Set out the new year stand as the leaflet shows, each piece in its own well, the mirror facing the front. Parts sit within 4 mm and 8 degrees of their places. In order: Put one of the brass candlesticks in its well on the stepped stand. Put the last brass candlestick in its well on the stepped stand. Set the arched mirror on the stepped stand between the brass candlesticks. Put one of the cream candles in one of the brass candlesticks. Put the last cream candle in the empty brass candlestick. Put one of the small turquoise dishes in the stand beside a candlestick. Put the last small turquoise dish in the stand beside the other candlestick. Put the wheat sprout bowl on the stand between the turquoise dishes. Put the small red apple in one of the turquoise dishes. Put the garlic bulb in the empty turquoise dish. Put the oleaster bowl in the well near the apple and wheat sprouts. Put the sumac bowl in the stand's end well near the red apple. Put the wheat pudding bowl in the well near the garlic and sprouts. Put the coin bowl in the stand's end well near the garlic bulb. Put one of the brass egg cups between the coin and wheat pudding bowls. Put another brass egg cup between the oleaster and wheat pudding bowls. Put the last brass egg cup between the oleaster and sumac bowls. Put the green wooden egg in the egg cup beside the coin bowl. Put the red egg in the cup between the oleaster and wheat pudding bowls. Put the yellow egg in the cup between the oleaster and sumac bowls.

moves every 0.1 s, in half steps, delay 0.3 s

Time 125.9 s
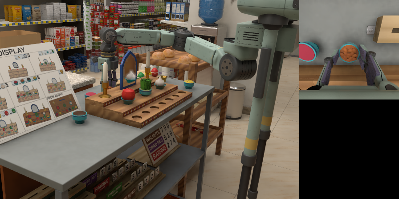C518 R457609616500600500550500587054e543552644

R501434497
R500410496
R501398493
R503390488
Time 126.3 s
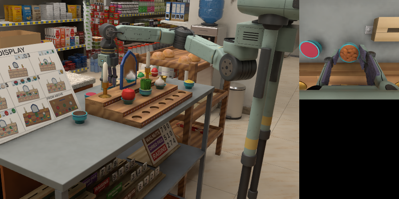C518 R457603616500600500550500587054e543550644

R504392480e489456476
R505394473e490456474
R508400465
R511410451
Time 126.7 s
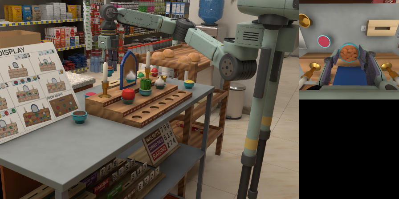C518 R457581614500600500550500587054e542540641

R515430441
R517454431
R521474420
R528488408
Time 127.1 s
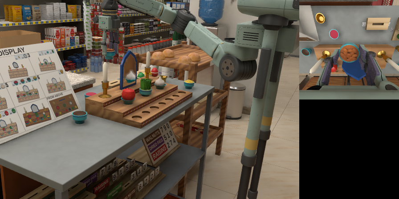C518 R459561605500600500550500587054e540530635

R539496403500498500500
R556502411
R573504420
R587502436499500498500
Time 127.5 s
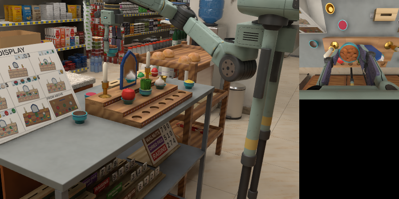C518 R465556588500600500550500587054e539525630

R596502454
R602506469e542498529
R601514480
R591532487
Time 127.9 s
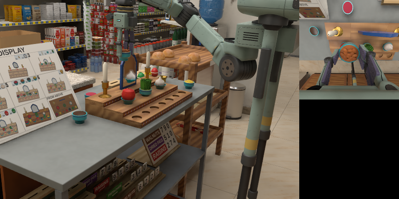C518 R481557572500600501549499587054e542522631

R579552490
R565574492
R548590494
R533600496
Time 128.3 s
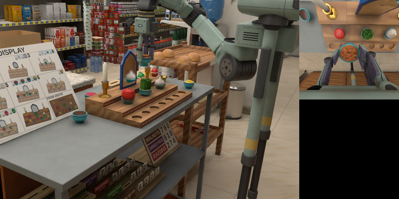C518 R501561568500600501549499587054e551522637

R523604496e498542521
R514594498e492542517
R508582498
R503560501
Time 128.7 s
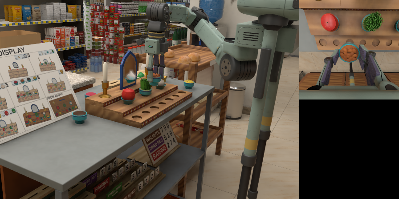C518 R510581566500600501549499587054e556528643

R501540502
R500524500
R500512500
R500506500
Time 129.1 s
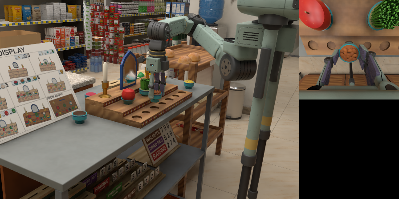C518 R511597566501600500549499587054e554535645

R500502500
hold
hold
R500510500
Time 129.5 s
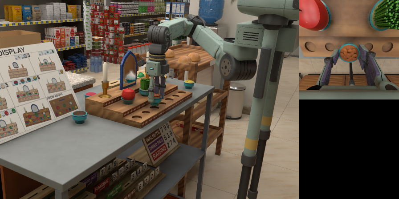C518 R511600566500600500549500587053e554536646

R498520501
R498522501
R500516500
R500510500
R500506500
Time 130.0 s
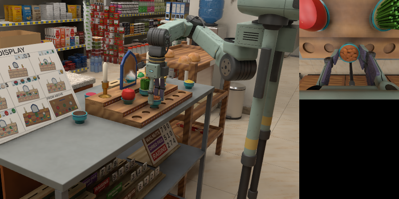C518 R511602566501600500549500587053e553537646

hold
hold
hold
R500500500500500500517
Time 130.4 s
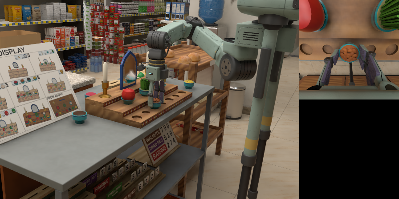C518 R511604566500600500549500587053e553538646

hold
hold
hold
hold
hold
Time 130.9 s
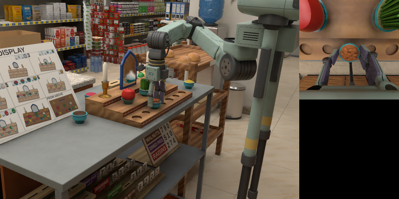C518 R511605566500600500549500587063e553538646

R500494500
R500482500
R495460498
R488438497
R473428493
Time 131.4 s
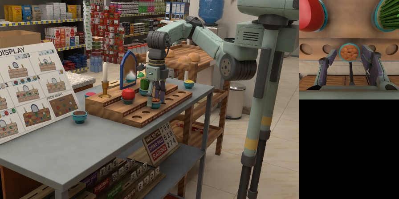C518 R511604566500600500549500587071e553538646

R450428488
R427440480e452480463
R410456475e438488456
R399474476e434494451
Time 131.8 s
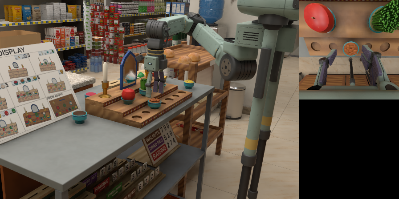C518 R508593566500600500549500587071e553533644

R392484481e438498451
R391490493e443504453
R390492511e451510461
R395492530
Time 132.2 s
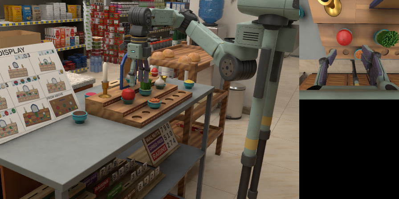C518 R491582561501600500549499587071e541530635

R404492550
R414494568
R425498581
R432506586
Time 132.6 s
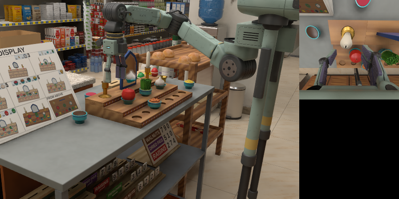C518 R468580563501600500549499587071e530531626

R438520586
R447538572
R460558556
R473568537
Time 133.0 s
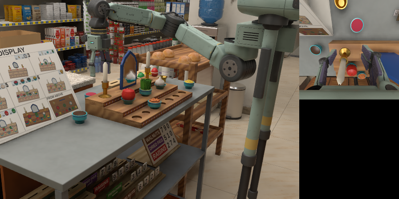C518 R452579578501600500549500587071e527534624

R486572522
R493562510
R499542503
R501526502
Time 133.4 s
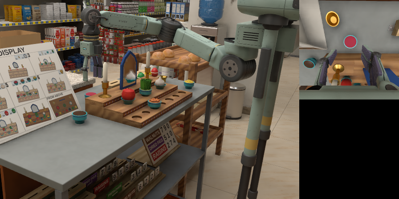C518 R443589590501600500549500587071e525540625

R501514502
R500508500
hold
hold
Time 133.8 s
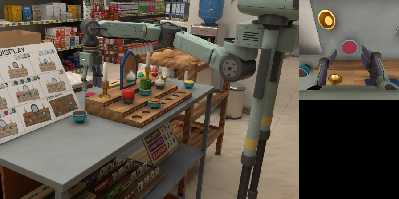C518 R442599591501600500549500587071e525545626

hold
R499506503
R499514503
R499528503
R500534500
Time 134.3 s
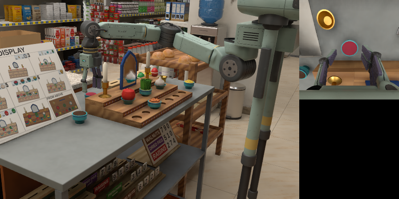C518 R442600591500600500549499587071e525545627

R500528500
R500518500
R500512500
R500508500
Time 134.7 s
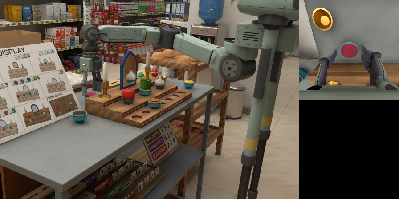C518 R442605591501600500549500587071e524548627

hold
hold
hold
R500500500500500500479
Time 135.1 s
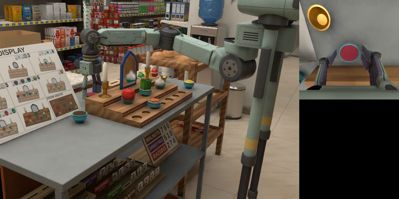C518 R442608591501600500549499587071e524549627

hold
hold
hold
hold
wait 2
